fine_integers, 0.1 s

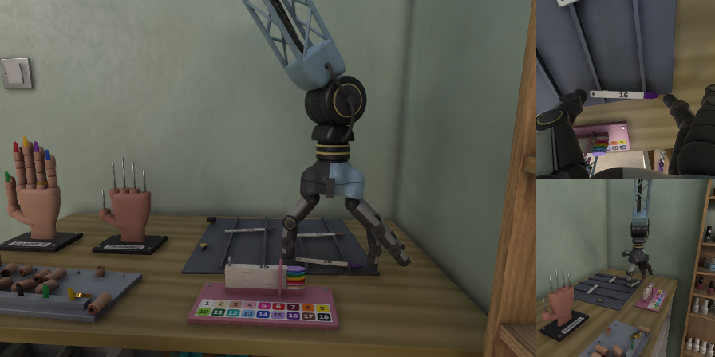R 409 -617 38, -1 -1 -100, -41 -91 1, 133, tips 0 -79 176, 30 125 157, 0 77 178, -30 124 157. Base. Camera -134 -397 284, 97 -18 -18, -18 -98 0
40867,-61656,3809,30622,-6609,-72,13264,0,-7874,17623,3034,12490,15675,0,7720,17836,-3034,12440,15704,0,0,0

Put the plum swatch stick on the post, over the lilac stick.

40891,-61576,3084,30622,-6616,-58,13350,0,-7996,17652,3034,12530,15699,0,7766,17861,-3034,12447,15652,-11,-1,-1
